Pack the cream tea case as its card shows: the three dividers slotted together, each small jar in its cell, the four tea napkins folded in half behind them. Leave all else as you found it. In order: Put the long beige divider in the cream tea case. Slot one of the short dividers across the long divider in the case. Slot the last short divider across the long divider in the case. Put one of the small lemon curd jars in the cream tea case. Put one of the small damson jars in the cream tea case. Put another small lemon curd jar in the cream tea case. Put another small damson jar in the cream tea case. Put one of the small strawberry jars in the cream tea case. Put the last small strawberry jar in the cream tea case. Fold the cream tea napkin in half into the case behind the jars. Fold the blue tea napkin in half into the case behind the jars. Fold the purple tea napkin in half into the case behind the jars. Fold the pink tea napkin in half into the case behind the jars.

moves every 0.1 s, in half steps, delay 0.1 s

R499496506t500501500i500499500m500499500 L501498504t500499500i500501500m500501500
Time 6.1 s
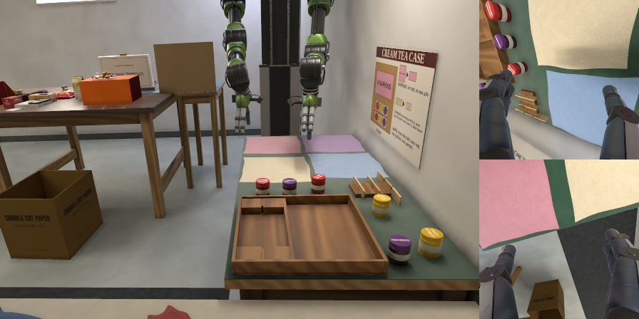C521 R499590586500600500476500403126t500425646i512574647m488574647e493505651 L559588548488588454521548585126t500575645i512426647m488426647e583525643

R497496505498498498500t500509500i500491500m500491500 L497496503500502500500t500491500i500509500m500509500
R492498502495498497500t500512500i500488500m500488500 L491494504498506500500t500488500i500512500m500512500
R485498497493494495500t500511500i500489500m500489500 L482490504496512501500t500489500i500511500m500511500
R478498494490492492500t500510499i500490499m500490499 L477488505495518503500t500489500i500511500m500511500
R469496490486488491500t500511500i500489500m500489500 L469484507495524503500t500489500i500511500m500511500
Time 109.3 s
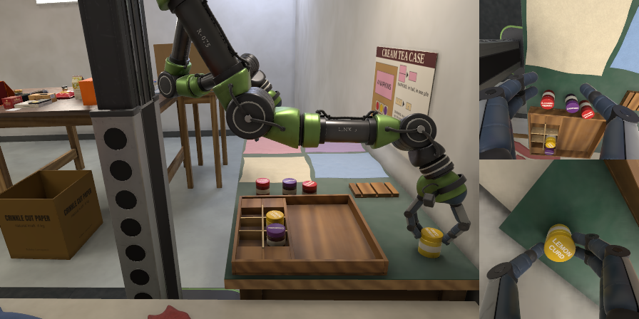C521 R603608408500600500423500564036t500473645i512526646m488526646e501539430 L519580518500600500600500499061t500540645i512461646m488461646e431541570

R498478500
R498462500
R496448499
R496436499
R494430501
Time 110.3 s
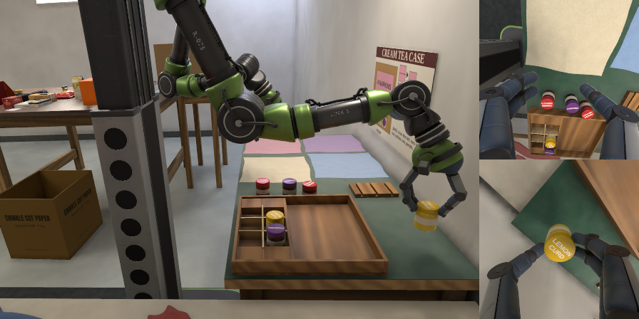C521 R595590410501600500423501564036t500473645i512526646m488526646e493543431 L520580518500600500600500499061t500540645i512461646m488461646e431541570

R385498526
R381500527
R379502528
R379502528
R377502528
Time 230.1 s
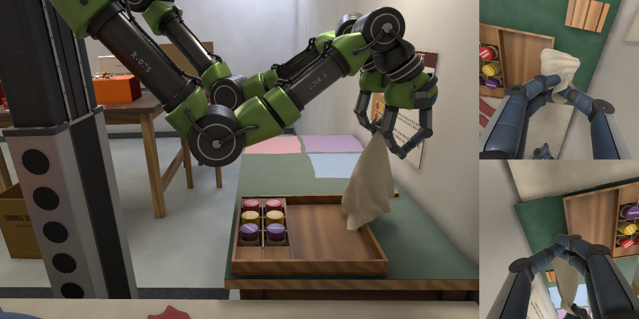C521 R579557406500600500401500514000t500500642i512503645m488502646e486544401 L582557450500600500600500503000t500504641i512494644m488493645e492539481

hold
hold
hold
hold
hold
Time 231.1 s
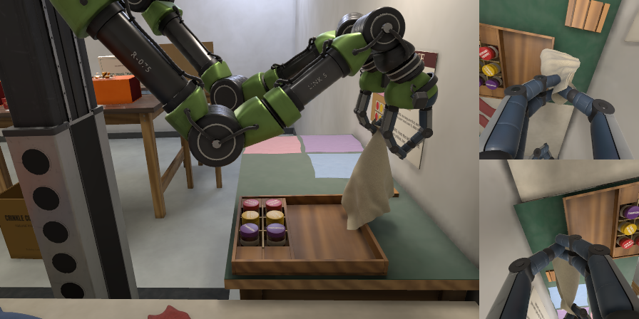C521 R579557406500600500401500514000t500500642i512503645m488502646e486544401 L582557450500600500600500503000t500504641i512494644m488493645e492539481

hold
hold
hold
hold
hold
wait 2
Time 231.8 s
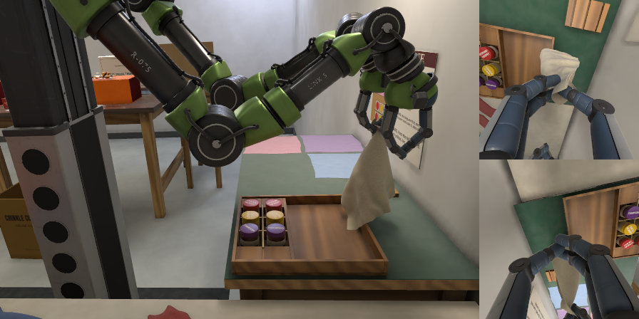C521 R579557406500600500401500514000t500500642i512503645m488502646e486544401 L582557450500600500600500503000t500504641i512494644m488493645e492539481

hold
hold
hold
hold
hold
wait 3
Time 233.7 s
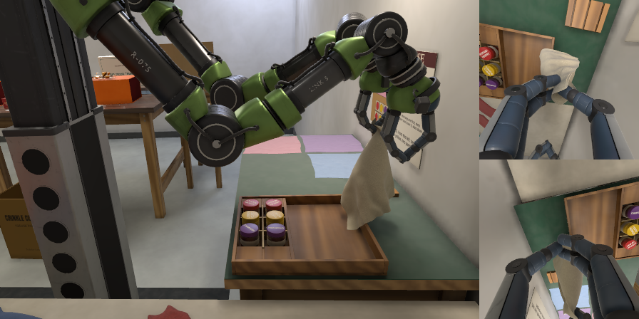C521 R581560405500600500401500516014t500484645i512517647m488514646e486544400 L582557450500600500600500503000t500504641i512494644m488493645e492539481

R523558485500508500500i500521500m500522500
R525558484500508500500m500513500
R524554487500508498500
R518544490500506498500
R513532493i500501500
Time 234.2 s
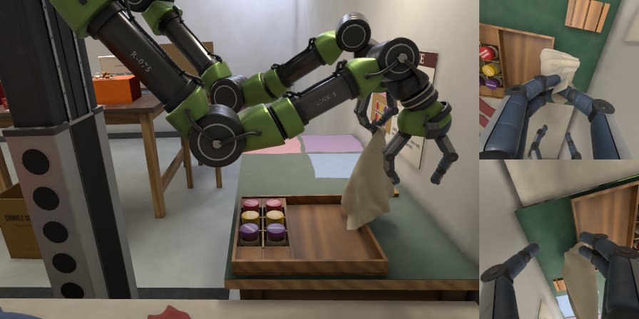C521 R586570402499600500402500520058t500461646i512537647m488537647e487543399 L582557450500600500600500503000t500504641i512494644m488493645e492539481

R505520497
hold
hold
R498502500
hold
hold
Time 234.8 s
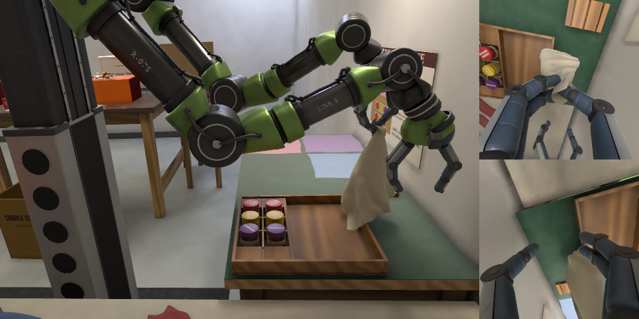C521 R587574401500600500402500521059t500461646i512538647m488537647e487543399 L582557450500600500600500503000t500504641i512494644m488493645e492539481

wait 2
L498502500
R499502504 L503508503
R501506506 L507516505500498500500
R504510511 L514526509
R505514515500498500500 L519534510
R508518521 L523540513500498500500
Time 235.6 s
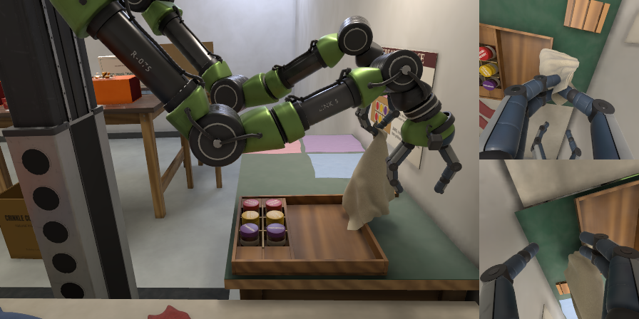C521 R588575402500600500402500521059t500461646i512538647m488537647e487543399 L583559451500600500600500504000t500504641i512494644m488493645e492539481

R509520523 L524542515
R509522525500498500500 L524544515500496500500
R509522525500496500500 L524544515
R509524525 L522544518500496498500
R509524525500496500500 L521544520500496498500
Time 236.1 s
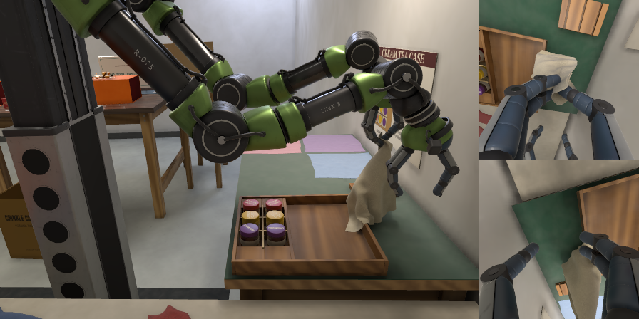C521 R590579407500600500402500519059t500461646i512538647m488537647e488542401 L588568454499600500600501506000t500504641i512494644m488493645e494538482

R510524527 L519544523
R510524527500496498500 L519542524500496500500
R512524526 L518542527500496500500
R511524524 L516540529
R511522524500498500500 L515540532500496498500
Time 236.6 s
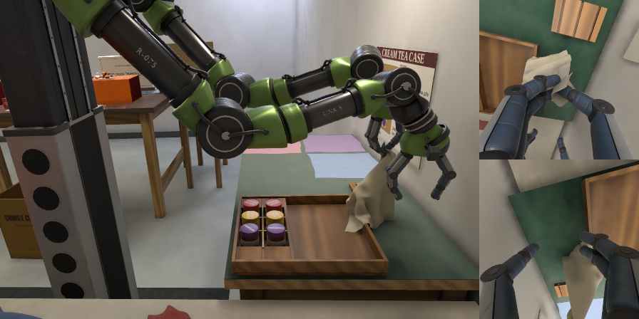C521 R593583412500600500401500517059t500461646i512538647m488537647e490541403 L593576458499600500600501509000t500504641i512494644m488493645e495538484

R509522525500496500500 L515540532
R509522523 L515538532500496498500
R506518519 L515538532502496500500
R505514515 L512532528502496500500
R504510511 L508524521
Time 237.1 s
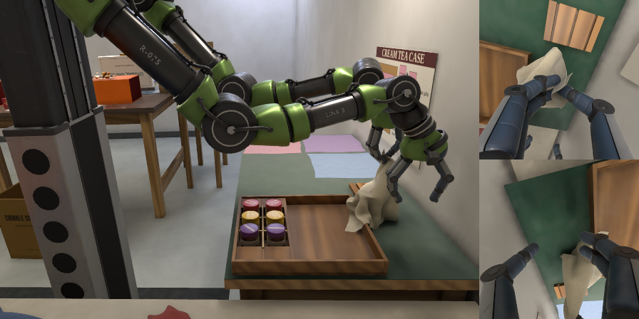C521 R595588416500600499401500515059t500461646i512538647m488537647e492539405 L597584465500600500599500511000t500504641i512494644m488493645e496537487

L502516512
hold
L498504502
hold
L498500500
hold
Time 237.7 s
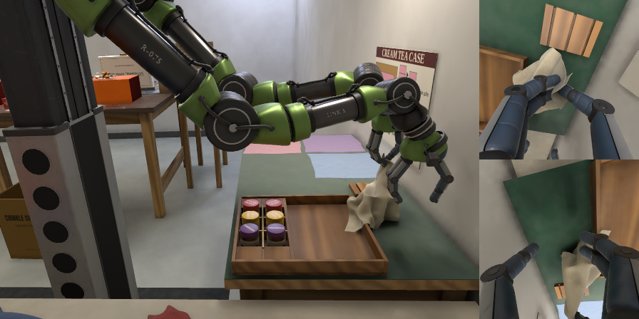C521 R596588417500600500401500515059t500461646i512538647m488537647e492538406 L597586467500600500599500512000t500504641i512494644m488493645e496537488

R498502500500498500500
hold
hold
L496498501
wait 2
L498500500
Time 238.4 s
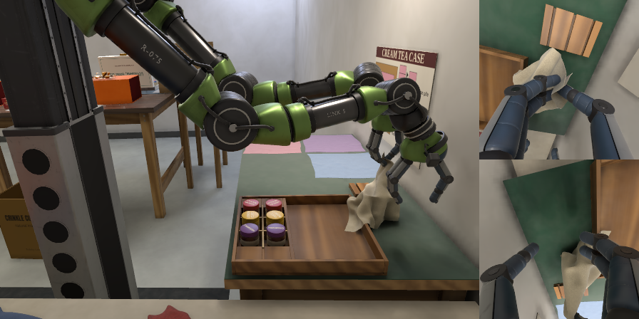C521 R596589417500600500401500515059t500461646i512538647m488537647e492538406 L597586467500600500599500512000t500504641i512494644m488493645e496537488

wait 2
R497502503 L499506506500498500500
R497504507 L501512516
R499508513 L504520528
R500510518 L506528536500498500500
R501512524 L508532539500496500500
R502514528 L509534541
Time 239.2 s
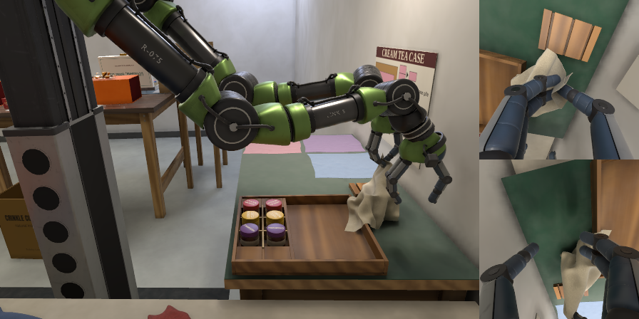C521 R596590419500600499401500514059t500461646i512538647m488537647e493538406 L598588470500600500599500513000t500504641i512494644m488493645e497537489

R500514531 L509532543500496498500
R502514530 L507532543500496498500
R500514531500498500500 L505532544
R502516530 L505532544500496500500
R500516531 L505534544500496500500
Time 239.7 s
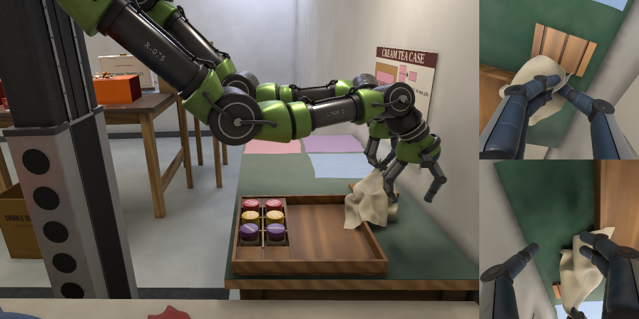C521 R597592425500600499401500514059t500461646i512538647m488537647e494536409 L600595478500600500599500515000t500504641i512494644m488493645e497537493

R502516530 L505532542500496500500
R502514528 L505532542
R501512524 L505530542500496500500
R500510518 L504526536
R499508513 L502522528
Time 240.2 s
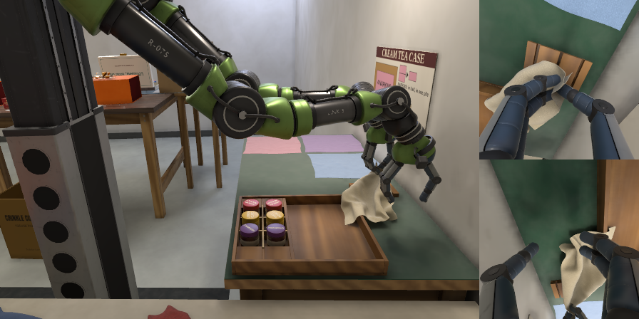C521 R597595431500600499401500514059t500461646i512538647m488537647e496534412 L602601487500600500598500518000t500504641i512494644m488493645e499537496

L500514518
hold
L498502502
hold
hold
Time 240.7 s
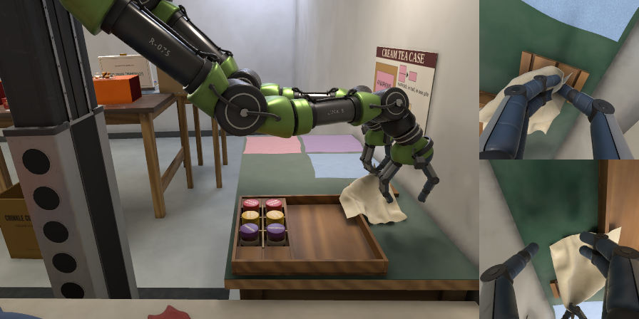C521 R597596432500600499401500514059t500461646i512538647m488537647e496533413 L602604491499600500598501519000t500504641i512494644m488493645e500536498

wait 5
R495502497
R496510499e504506499 L498498498e504506499
R498520498e504518499 Le502518500
R498532498e504528499 Le500532500
R498538498e504536499 Le500540500
R498544498e504540499 Le502542500
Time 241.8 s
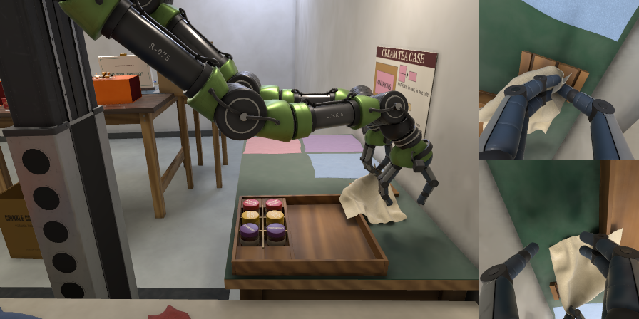C521 R597599432500600499401500514059t500461646i512538647m488537647e496536412 L602604491500600500598500519000t500504641i512494644m488493645e499539497

R498546498e504540499 L496500501e502542500
R498542498e504538499 Le504538499
R498534500e504530499 L498500500e504530499
R498524500
hold
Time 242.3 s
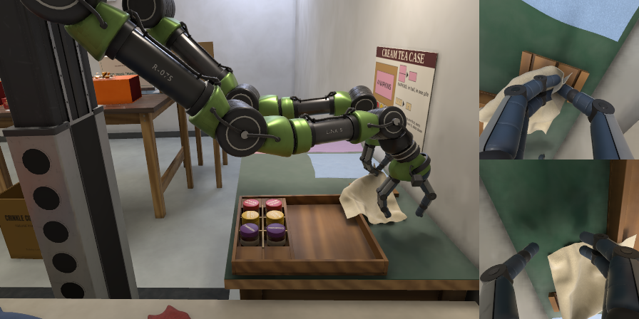C521 R597607432500600499401500514059t500461646i512538647m488537647e496544412 L602604491500600500598500519000t500504641i512494644m488493645e499548498

hold
hold
hold
R497500507502498500500t500503500i500497500m500497500
R497500517t500505500i500495500m500495500
R498502531500496500500t500505500i500495500m500495500
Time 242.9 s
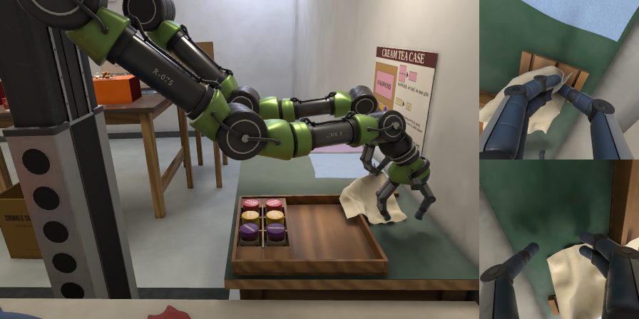C521 R597609433500600500401500513057t500462646i512537647m488536647e496545413 L602604491500600500598500519000t500504641i512494644m488493645e499549498

R499502545500496498500t500505500i500495500m500495500
R498502558500494498500t500503499i500498499m500497499
R499504562500494500500t500510498i500492499m500492499
R498508560500494500500t500504500i500497500m500497500
R498512549t500509498i500493499m500493499
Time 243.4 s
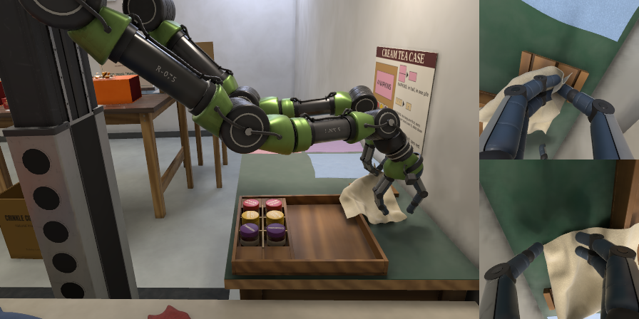C521 R598609441500600500401500510044t500469645i512531646m488530646e498543417 L602604491500600500598500519000t500504641i512494644m488493645e499549498

R498520537t500496501i500502501m500502501
R499524523500498500500
R498530511
R497532505m500502500
R496530501
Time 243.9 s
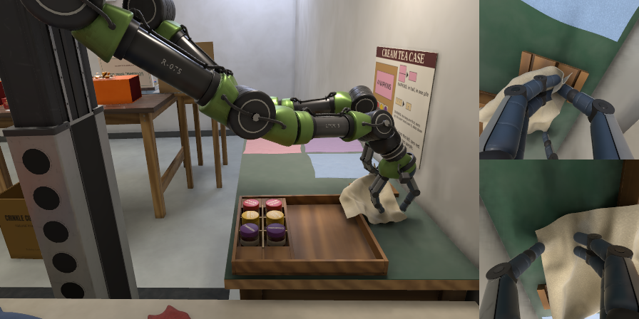C521 R598613449500600499400500508042t500470645i512529647m488529647e501537421 L602604491500600500598500519000t500504641i512494644m488493645e499549498

R496526499
hold
hold
hold
hold
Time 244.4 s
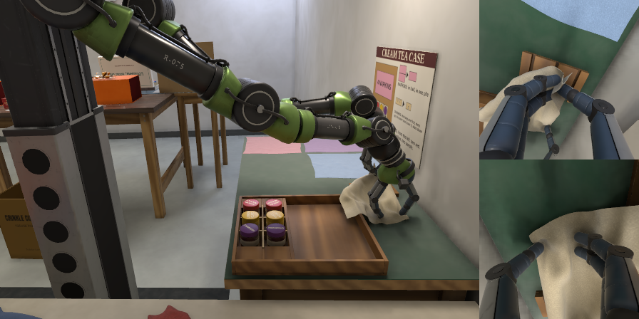C521 R598616449500600499400500508044t500469645i512530647m488530647e503534422 L602604491500600500598500519000t500504641i512494644m488493645e499549498

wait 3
Rt500505500i500495500m500495500
hold
hold
R496508499t500505500i500494500m500495500
Rt500505500i500499500m500496500
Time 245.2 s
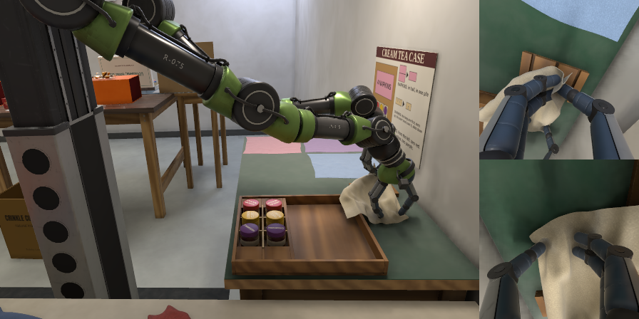C521 R598616449500600499400500508039t500472646i512529647m488526647e503534422 L602604491500600500598500519000t500504641i512494644m488493645e499549498

Rt500504499i500496499m500497499
R493508497t500513496i500488497m500491497
Rt500520492i500481495m500485495
Rt500520492i500480495m500485495
Rt500513495i500484496m500489497
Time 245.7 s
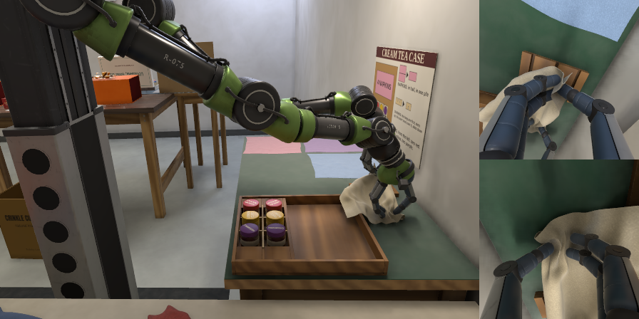C521 R598617449499600499400500508011t500488641i512519644m488514643e503534422 L602604491500600500598500519000t500504641i512494644m488493645e499549498

Rt500503501i500494500m500496500
Rt500497504i500500502m500500502
Rt500495504i500503502m500502502 L496500499
R493498497t500495503i500503502m500502502
Rt500495503i500503502m500502502
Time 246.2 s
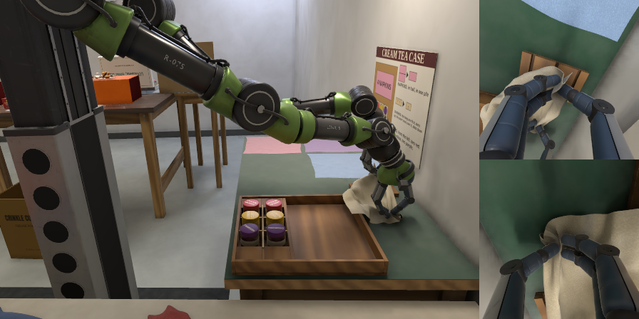C521 R598617449500600499400500508002t500491642i512512644m488509644e503534422 L602604491500600500598500519000t500504641i512494644m488493645e499549498

Rt500496502i500503502m500503502
Rt500497502
hold
Rt500498501
Ri500502501m500502501
Rt500498501
hold
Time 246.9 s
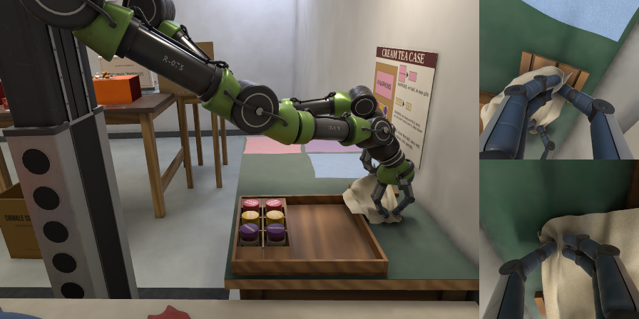C521 R598617449500600499400500508008t500488644i512513645m488511645e502535422 L602604491500600500598500519000t500504641i512494644m488493645e499549498

Rt500497501i500502501
hold
Rt500498501
Rt500504499i500497500m500497500
Rt500511495i500492497m500491497
Rt500518491i500486494m500486494
Rt500516492i500486494m500486494
hold
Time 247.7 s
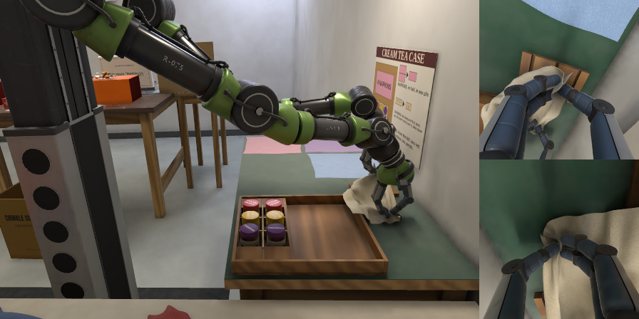C521 R598617449500600499400500508000t500493642i512510644m488507644e502535422 L602604491500600500598500519000t500504641i512494644m488493645e499549498

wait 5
R498492498
R497484497
R497474497
R495468497m500488495
R495464497
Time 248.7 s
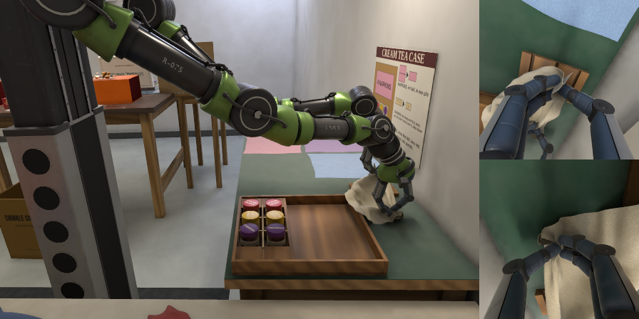C521 R598615449500600500400500508000t500494642i512507644m488507644e502536421 L602604491500600500598500519000t500504641i512494644m488493645e499549498

R495464497
R495466497i500490496
R498466498t500513493
R498468498
R498472498
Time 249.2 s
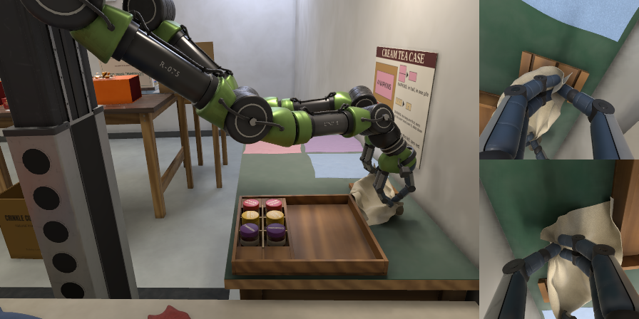C521 R597608448500600499400500508000t500494642i512507644m488506644e499540420 L602604491500600500598500519000t500504641i512494644m488493645e499549498

hold
hold
R498496498
hold
hold
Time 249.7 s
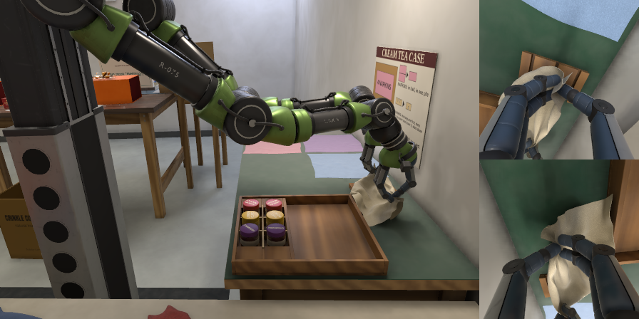C521 R598605448500600499400500508000t500494642i512507644m488506644e499540420 L602604491500600500598500519000t500504641i512494644m488493645e499549498

hold
hold
hold
R498502498
hold
hold
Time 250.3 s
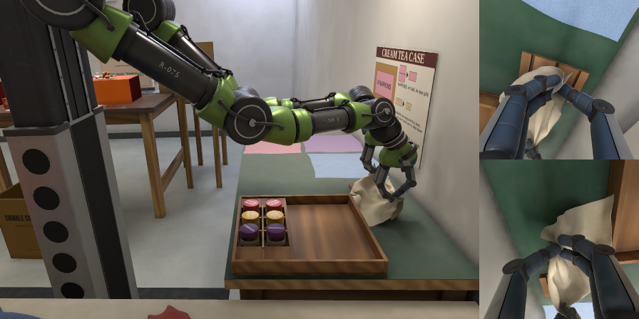C521 R598605448500600499400500508000t500494642i512507644m488506644e499540420 L602604491500600500598500519000t500504641i512494644m488493645e499549498

hold
R498492498 L496492499
R497482497 L495482497
R494466493 L493466495
R492452491 L491452494500502500500
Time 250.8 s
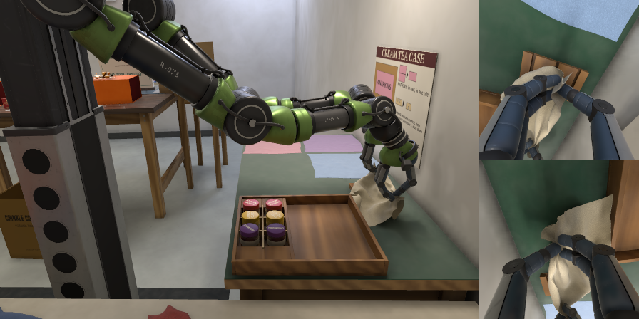C521 R598603448500600499400500508000t500494642i512507644m488506644e499540420 L602603491500600500598500519000t500504641i512494644m488493645e499550498

R492440490 L490442492
R492434490 L488436492
R491432488 L488432490500502500500
R491430488500502500500 L488430490500504500500
R491430488 L490430490
